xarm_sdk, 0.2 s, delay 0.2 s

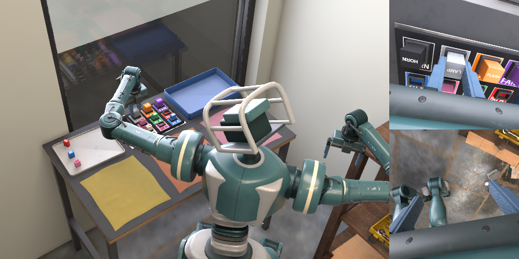R 327 -321 153, 0 1 -100, -1 -100 -1, 110. L 415 575 54, 1 0 -100, 81 -59 1, 27. Base. Camera -1021 -112 1493, 69 19 -70, 30 -95 3
right.set_servo_cartesian([327.0, -321.0, 153.0, -179.7, -0.1, -0.5])
right.set_gripper_position(850)
left.set_servo_cartesian([414.8, 574.8, 54.2, 179.6, -0.5, 53.8])
left.set_gripper_position(207)
base.move(0.0, 0.0, 0.0)

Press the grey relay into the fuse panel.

right.set_servo_cartesian([327.4, -320.6, 152.9, -179.7, -0.1, -0.5])
left.set_servo_cartesian([414.9, 574.9, 41.6, 180.0, -0.1, 53.8])
left.set_gripper_position(0)
base.move(0.0, -0.1, 0.0)
